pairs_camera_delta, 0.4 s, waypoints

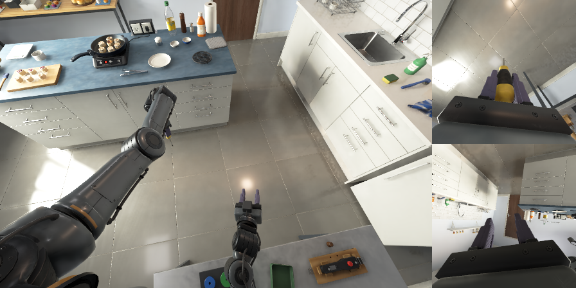R 143 205 705, 25 -52 82, -95 4 31, 46. L -270 -64 923, 1 52 86, 70 61 -37, 30. Base. Camera 1012, 0 -50 -87

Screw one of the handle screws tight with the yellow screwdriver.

R: position x=+0 y=+0 z=+0 rotation rx=-0.4 ry=-0.3 rz=+0.3 | L: position x=+1 y=+0 z=+0 grip=-30 | base forward=+0 left=-1 turn_left=-6.7
